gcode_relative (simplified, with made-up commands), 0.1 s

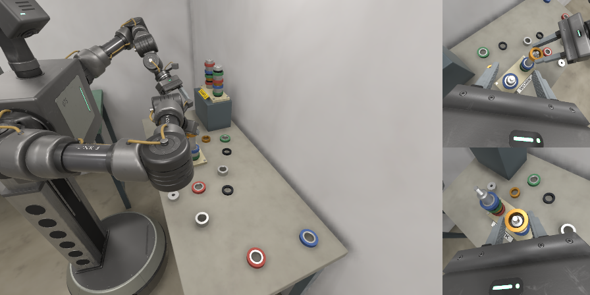R 510 20 169, 37 60 -71, 85 -52 0, 46. L 490 142 245, 49 -51 -71, -72 -69 0, 71. Base. Camera 457 -729 667, 19 76 -62, 97 -23 1

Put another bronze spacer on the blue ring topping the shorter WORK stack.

T1 G91 G1 X0.6 Y-0.3 Z-10.9 A0.0 B0.0 C0.0 S36.8
